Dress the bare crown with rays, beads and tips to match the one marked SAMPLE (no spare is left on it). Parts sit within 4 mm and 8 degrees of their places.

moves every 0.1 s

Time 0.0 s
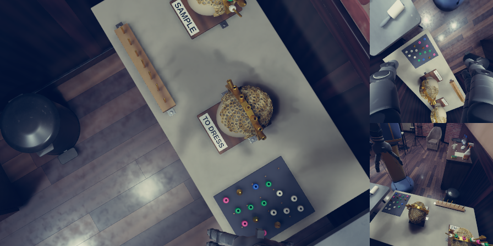C585 R533776205500600501400500508152t500408677i515590678m485590678e608656134

R499498499
B501502500
B503506501
B506511501
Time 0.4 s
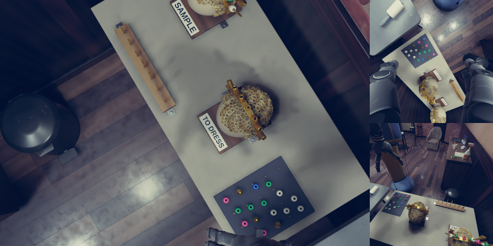C585 R532776205500600501400500508152t500408677i515590678m485590678e607656134

B509517501
B512524502
R497499499 B515530503
B518535503
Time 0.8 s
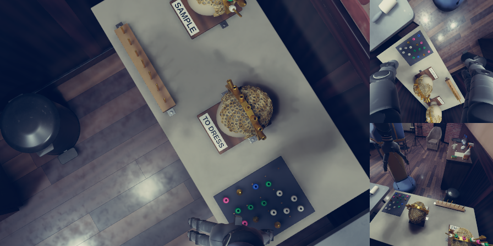C585 R520776212500600500400500507152t500408677i515590678m485590678e597656141

B521540503
B523545504
B525550505
B527555505
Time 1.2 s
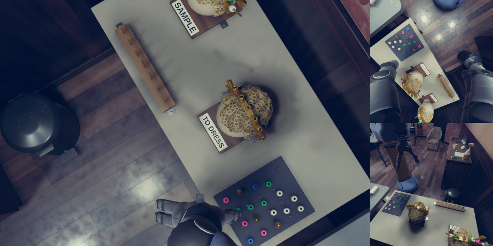C585 R500776224500600500400500506152t500408677i515590678m485590678e578656153

B529558505
B531560506
B532562506
B533565506
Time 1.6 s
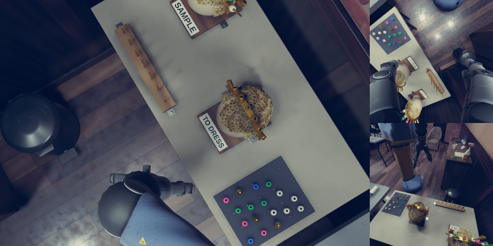C585 R475776238500600500400500505152t500408677i515590678m485590678e552656169

B534567506
B535568506
B535569506
B534568506
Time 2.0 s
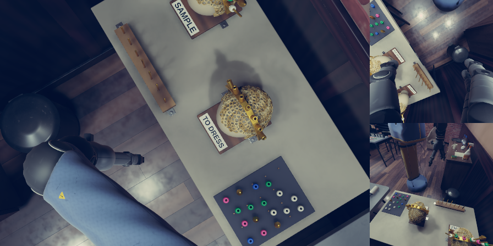C585 R440776256500600500400500503152t500408677i515590678m485590678e523656187

B534567506
B533565506
B532564506
B531562506
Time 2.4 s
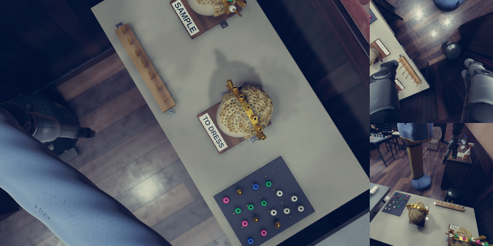C585 R411776271500600500400500501152t500408677i515590678m485590678e494656203

B530559505
B528556505
B526551505
B524547504
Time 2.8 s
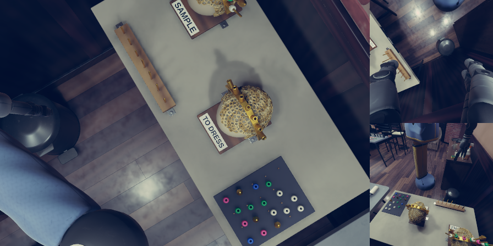C585 R385776284500600500400500499152t500408677i515590678m485590678e469656217

B522542504
B519537503
B516532503
B513526502
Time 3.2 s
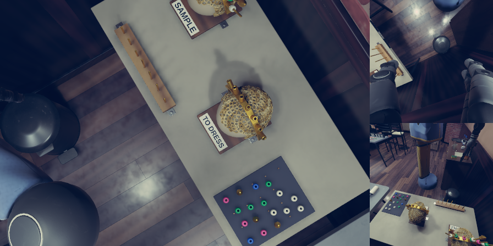C585 R369776291500600500400500499152t500408677i515590678m485590678e452656227

B511520502
B507514501
B504508501
hold
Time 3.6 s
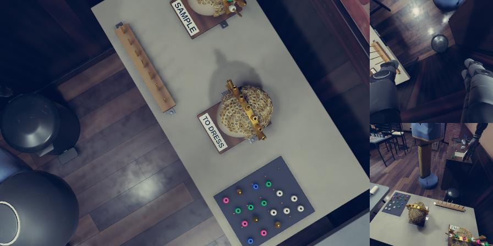C585 R363776294500600500400500498152t500408677i515590678m485590678e445656230

hold
hold
hold
hold
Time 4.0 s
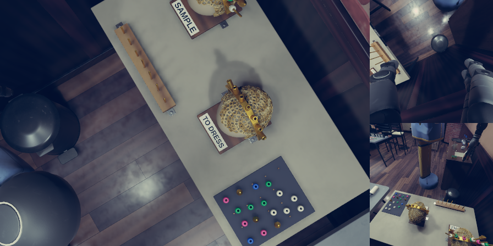C585 R363776294500600500400500498152t500408677i515590678m485590678e444656231

R498501499
R499507499e501511500
R500515498e501519500
R500521498e501525501
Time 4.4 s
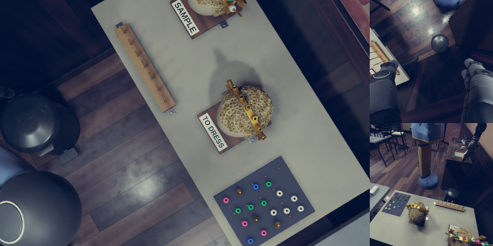C585 R363781294500600500400500498152t500408677i515590678m485590678e444660231

R499522499e500525502
R498520499e500524501
R498512499e500518500
hold
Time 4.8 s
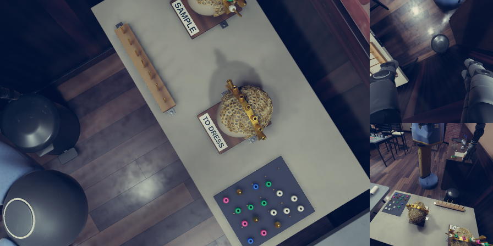C585 R363789294500600500400500498152t500408677i515590678m485590678e444668231

hold
hold
hold
hold
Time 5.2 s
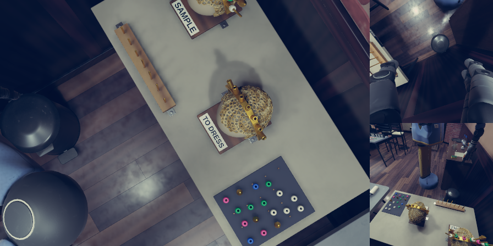C585 R363788294500600500400500498152t500408677i515590678m485590678e444668231

R507504507499502504500t500506500i500494500m500494500
R516508515499504509500t500512500i500488500m500488500
R525513523498507514500t500511500i500489500m500489500
R529515528497508517500t500509499i500490499m500490499
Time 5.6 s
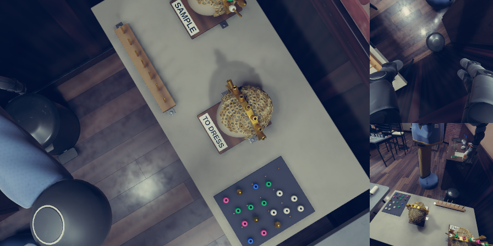C585 R370793301486599498401486505136t500420677i515578679m485578679e452675228

R531516530497508518500t500507499i500489499m500489499
R530516530498509518500t500506500i500489500m500489500e529534485
R529516530498509519500t500506500i500488500m500488500e524533487
R530516530498509519500t500507500i500487500m500487500
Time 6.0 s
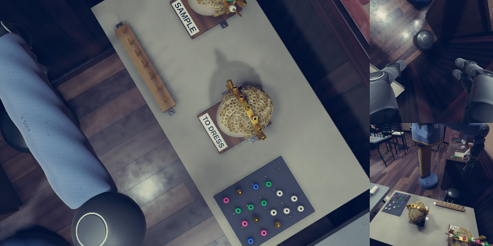C585 R382800314460592497409462518114t500428677i515564678m485564678e464688222

R531516530498509518500t500508500i500488500m500488500
R531517530498509518500t500508500i500488500m500488500
R530517529498509518500t500509500i500488500m500488500
R530517529498509519500t500509500i500488500m500488500
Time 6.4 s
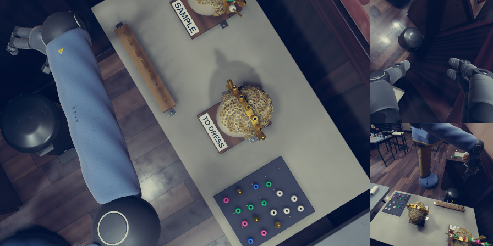C585 R395807327438579499425441530088t500438677i515549678m485549678e469702220

R529516529499509518500t500510500i500488500m500488500
R528516527499510518500t500510500i500488500m500488500
R526514524498510518500t500509500i500488500m500488500
R524511520498511517500t500511500i500488500m500488500
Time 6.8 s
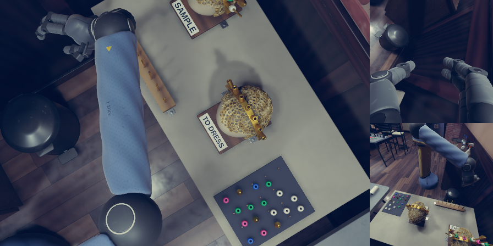C585 R406813339421561506446426541063t500450677i515535678m485535678e468718221

R520508515499512517500t500512500i500488500m500488500
R517505510499513517500t500512500i500488500m500488500
R515502506499514516500t500512500i500489500m500489500
R512500504499514515500t500512500i500495500m500495500
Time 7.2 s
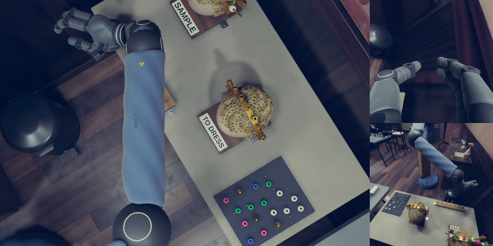C585 R412814344412544518469419549037t500463677i515523678m485523678e472735215

R512500503499514515500t500512500i500496500m500496500
R511499503499514516500t500512500e511541473
R511499502499514516500t500503499i500496499m500496499
R510498502500514515500t500502500i500499500m500499500
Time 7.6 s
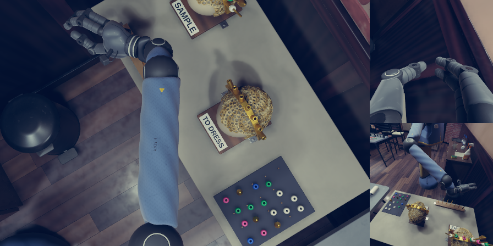C585 R418814346410524536499416555020t500476676i515518678m485518678e478749203

R510500502499514515500t500504499i500497499m500497499
R510499502499514515500t500501500i500501500m500501500
R509499503499514515500t500502499i500498499m500498499
R509499502499514515500t500500501i500502501m500501501
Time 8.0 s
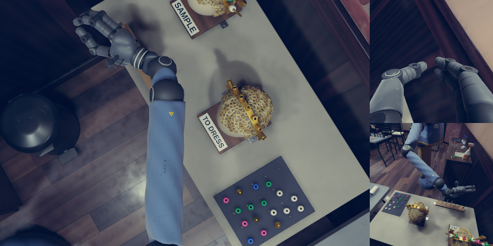C585 R423814348415508552526420554017t500478676i515517677m485517677e480765191

R508500500500514515500t500502500i500499500m500499500
R509502497500514515500t500506498i500496499m500496499
R510505493499514514500t500501500i500501500m500501500
R510507489499514512500
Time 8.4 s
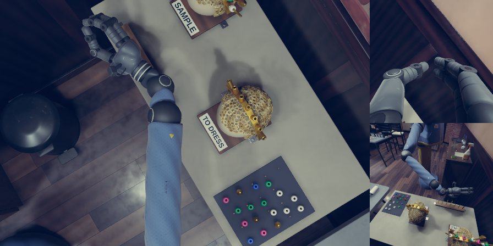C585 R428815347426494567550428548013t500481676i515517677m485517677e479781179

R510509485499514512500
R510511481499514511500e494533464
R511513478499515510500e495530462
R512514475499515510500e493530460
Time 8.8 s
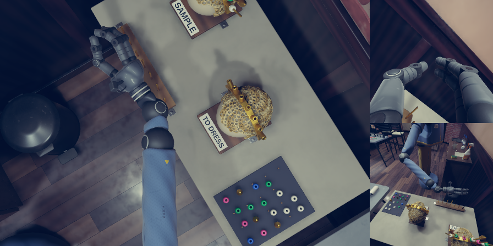C585 R434820340442486581568437538017t500479676i515519678m485519678e479792163

R512517473499516511500e490532459
R513518471499517511500
R513519470499517511500
R514518470499517512500
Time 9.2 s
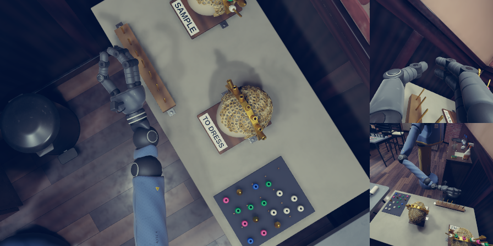C585 R441828329465482592584450522017t500479676i515519678m485519678e475803145

R514519470498518512500
R513518471498518511500
R513518471498518511500
R514518470499518511500e474527470
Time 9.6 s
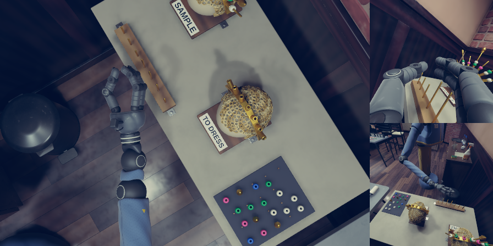C585 R448836317491482598593464502017t500479676i515519678m485519678e467815129

R514518470499517511500
R514518471498517511500
R513518471498518511500
R513517472498518511500
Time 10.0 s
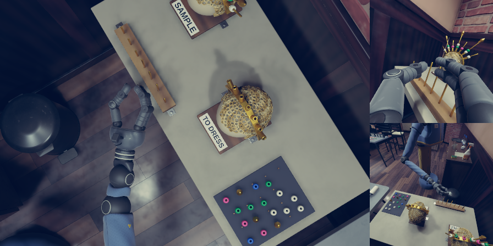C585 R455845305517485598596478480017t500479676i515519678m485519678e457824117

R513518472498518511500
R514518472498518511500e464524484
R513518472498518511500e464523487
R513516474498517510500e464521490
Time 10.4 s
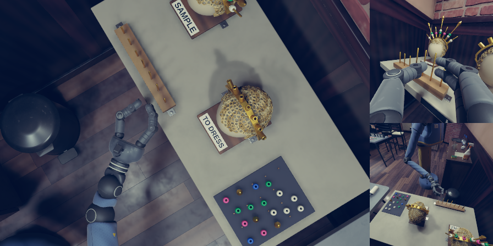C585 R462853293541493591591492458017t500479676i515519678m485519678e444833109

R511515476498516509500e466519493
R509511480499513507500
R505508486499510505500
R503504492500506504500
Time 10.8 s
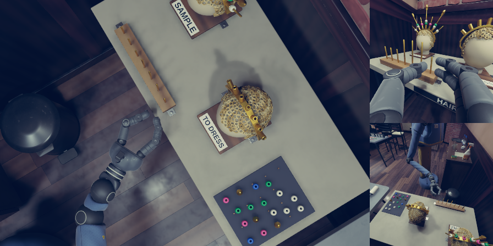C585 R466858286555500583583499445017t500479676i515519678m485519678e433839107

hold
R499498499500501500500
R499498499
hold
hold
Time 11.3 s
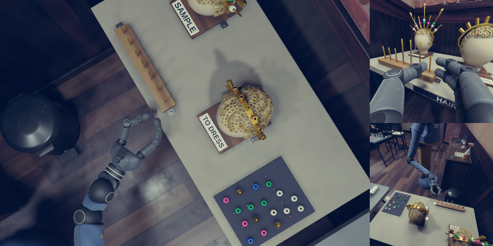C585 R467858286556500583583500444017t500479676i515519678m485519678e431840107

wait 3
R498497500
R498496500
R498496499
hold
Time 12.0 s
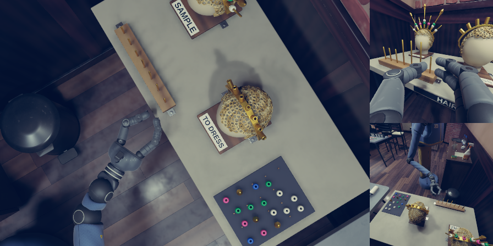C585 R466858286556500583583500444017t500479676i515519678m485519678e431840107

hold
hold
R503503508500503500500
R506508516500505500500
R508509520500506500500
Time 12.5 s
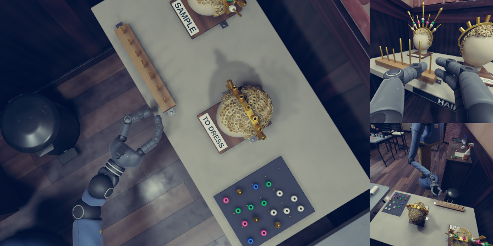C585 R468860289559500581581500441017t500479676i515519678m485519678e428842112

R510507520500505500500e491505529
R513503519
R514500517
R512499514500501500500
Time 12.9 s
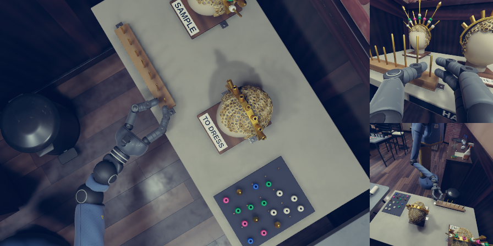C585 R473862297563500578578500437017t500479676i515519678m485519678e426843122

R508497511
R504498506
hold
hold
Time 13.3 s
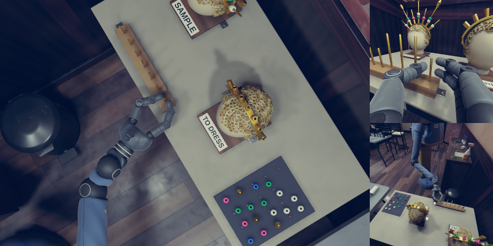C585 R476862301563500577577500437017t500479676i515519678m485519678e426843126

hold
hold
R499498500t500505500i500496500m500496500
R498498501
Rt500505500i500495500m500495500
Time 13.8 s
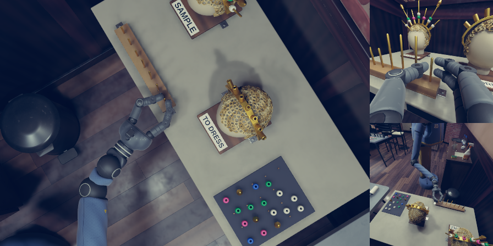C585 R476862301563500577577500437010t500483676i515516678m485516678e425843126

Rt500505500i500495500m500495500
Rt500505500i500496500m500495500
Rt500505500i500495500m500495500
Rt500501500i500499500m500499500
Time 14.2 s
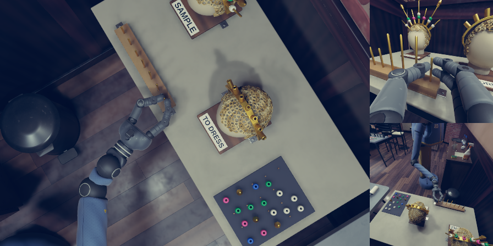C585 R476862301563500577577500437003t500487677i515512679m485512679e425843126

Rt500503499i500498499m500498499
Rt500506497i500496498m500495498
Rt500508496i500494497m500494497
hold
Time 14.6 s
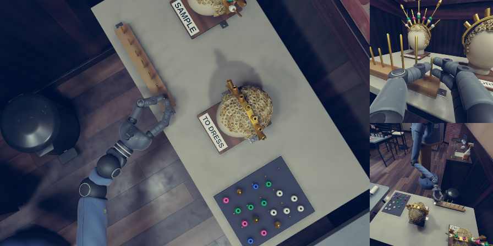C585 R476862301563500577577500437001t500488676i515512678m485512678e425843126

Rt500508497i500494498m500493498
R499496499m500493498
R499485499
R500472500e510495498
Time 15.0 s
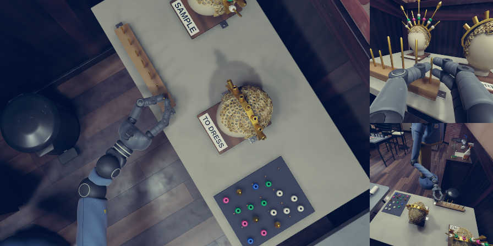C585 R476859301563500577577500437001t500488677i515512678m485512678e426843125

R501462501499500499500e514494500
R503458502497501497500e514493503
R506460505493504494500e512494511
R511463508489506490500
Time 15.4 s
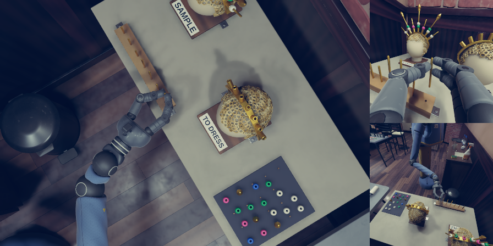C585 R478843302566502575575491434001t500488677i515512678m485511678e431840127

R515466510487506488500
R516469511487506488500
R518471512487507488500
R519474513486507488500
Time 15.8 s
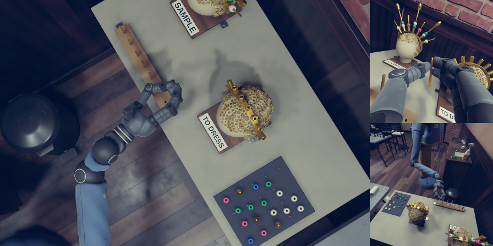C585 R486831307573504568565465432001t500488677i515512678m485511678e435838137

R521477514486507488500e510489534
R523479515487507488500e510487535
R524479515487507488500e508487535
R524479515486507489500e507486535
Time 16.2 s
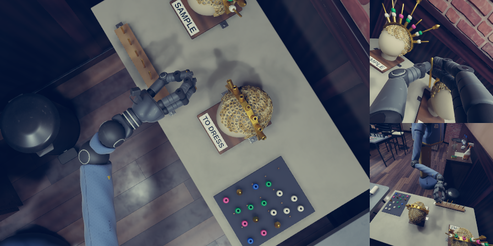C585 R496823314580503560550442436001t500488677i515512678m485511678e439833151

R523479516486507489500
R525480516487507489500
R528485516489505490500
R531489515492504493500
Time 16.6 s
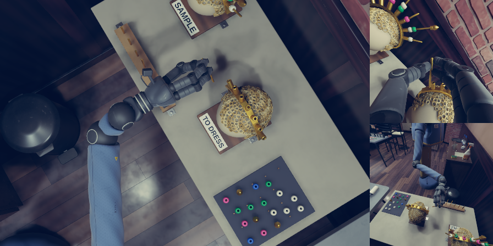C585 R506817320585501553536426443001t500488677i515512678m485511678e442827164

R528494512495502496500e508487519
R519498507498501499500e507491511
R509499502
R502498500
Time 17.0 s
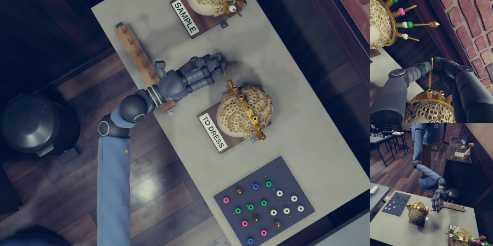C585 R515817324586500551532422446001t500488677i515512678m485511678e444823169

hold
hold
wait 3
R500498498
R501499497499500499500
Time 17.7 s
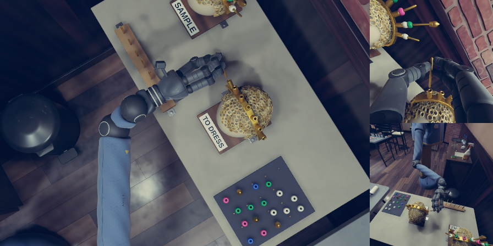C585 R516817323586500551532422446001t500488677i515512678m485511678e444823169

R502501496499500498500
R502501495
R501501495
R500500496
